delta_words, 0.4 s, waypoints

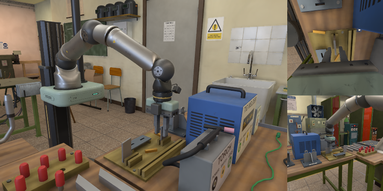R 67 292 639, 0 100 0, 76 0 -64, 25. Camera 354, 0 24 97, 100 -1 0

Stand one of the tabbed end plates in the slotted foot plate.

R close 25
